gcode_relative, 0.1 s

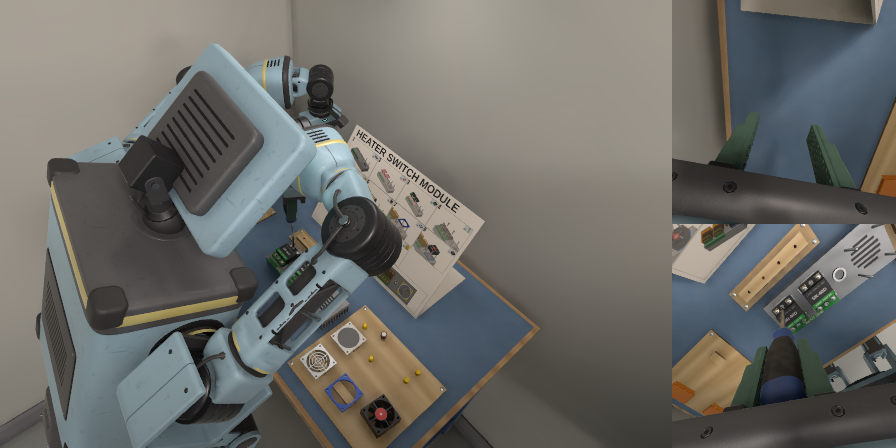R 377 73 209, -6 2 -100, -35 -94 0, 29. L 601 317 126, 1 0 -100, -100 0 -1, 51. Base. Camera 79 -553 973, 36 53 -76, 85 -53 4

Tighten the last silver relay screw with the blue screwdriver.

T1 G91 G1 X-0.4 Y-0.7 Z-0.6 A0.1 B0.1 C13.1 S0.0
